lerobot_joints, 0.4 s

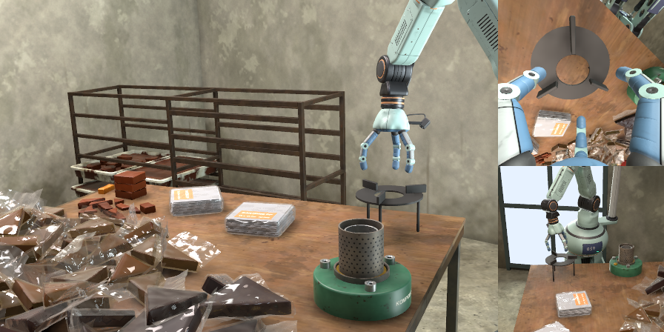R joints 52 19 114 24 50 -142, 263 -297 190, 5 19 -98, 30 93 20, 116, tips 0 -66 146, 57 33 147, -57 33 147. Torso joints 159. Base. Camera 337 1248 575, 19 -95 -24, -98 -18 -5
{"j1.pos": 52.3, "j2.pos": 18.7, "j3.pos": 113.9, "j4.pos": 23.8, "j5.pos": 50.2, "j6.pos": -141.6, "grip.pos": 82, "thumb_x.pos": 0.0, "thumb_y.pos": -65.8, "thumb_z.pos": 146.2, "index_x.pos": 57.1, "index_y.pos": 32.6, "index_z.pos": 146.6, "middle_x.pos": -57.1, "middle_y.pos": 33.4, "middle_z.pos": 146.7, "t1.pos": 158.7, "forward.pos": 0.0, "left.pos": 0.0, "turn_left.pos": 0.0}

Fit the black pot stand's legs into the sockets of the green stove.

{"j1.pos": 56.1, "j2.pos": 24.8, "j3.pos": 108.6, "j4.pos": 23.7, "j5.pos": 50.5, "j6.pos": -144.9, "grip.pos": 82, "thumb_x.pos": 0.0, "thumb_y.pos": -65.9, "thumb_z.pos": 146.1, "index_x.pos": 57.2, "index_y.pos": 32.6, "index_z.pos": 146.6, "middle_x.pos": -57.1, "middle_y.pos": 33.3, "middle_z.pos": 146.8, "t1.pos": 158.6, "forward.pos": 0.0, "left.pos": 0.0, "turn_left.pos": 0.0}
